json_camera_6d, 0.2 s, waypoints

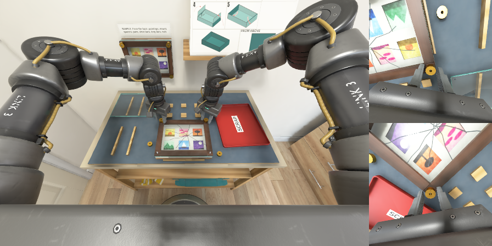R 118 -20 669, 0 61 79, -83 -44 34, 32. L -126 -20 666, 0 60 80, -90 -35 26, 32. Base. Head 0 53. Camera 597, 0 -61 -79
{"right": {"position": [0.118, -0.020, 0.669], "rotation": [-0.558, 0.658, -0.506, -0.830, -0.442, 0.339], "gripper": 0.032}, "left": {"position": [-0.126, -0.020, 0.666], "rotation": [-0.433, 0.718, -0.545, -0.901, -0.347, 0.260], "gripper": 0.032}, "base": [0.000, 0.000, 0.000], "head": [0.001, 0.918]}

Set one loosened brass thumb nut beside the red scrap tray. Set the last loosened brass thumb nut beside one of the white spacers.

{"right": {"position": [0.118, -0.019, 0.668], "rotation": [-0.586, 0.642, -0.494, -0.810, -0.465, 0.357], "gripper": 0.037}, "left": {"position": [-0.126, -0.019, 0.667], "rotation": [-0.465, 0.705, -0.536, -0.886, -0.371, 0.279], "gripper": 0.037}, "base": [0.000, 0.000, 0.000], "head": [0.001, 0.918]}
